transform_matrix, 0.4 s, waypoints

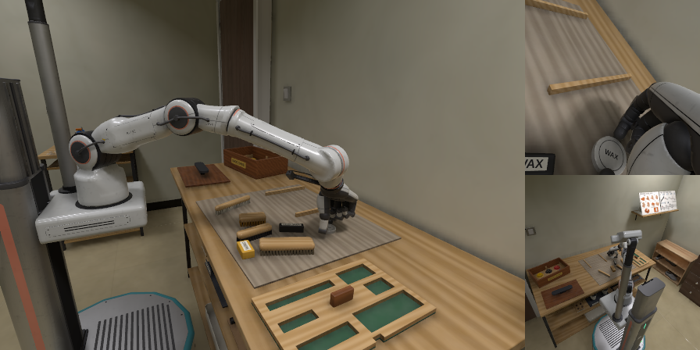R 733 -365 12, 0 0 -100, 82 58 0, 27, tips 23 32 157, 23 100 157, 9 62 104, -14 57 92, -31 56 84. Base. Camera 200 -1002 440, 40 87 -29, 91 -41 1
matrix: -0.578 0.816 0.002 0.733 0.816 0.578 0.001 -0.365 -0.001 0.002 -1.000 0.012; gripper: 0.027; thumb: 0.023 0.032 0.157; index: 0.023 0.100 0.157; middle: 0.009 0.062 0.104; ring: -0.014 0.057 0.092; little: -0.031 0.056 0.084
base: 0.000 0.000 0.000

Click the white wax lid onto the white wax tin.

matrix: -0.580 0.814 0.002 0.733 0.814 0.580 -0.002 -0.365 -0.003 0.001 -1.000 0.011; gripper: 0.012; thumb: 0.024 0.036 0.153; index: 0.024 0.096 0.155; middle: 0.009 0.062 0.098; ring: -0.014 0.058 0.088; little: -0.030 0.056 0.079
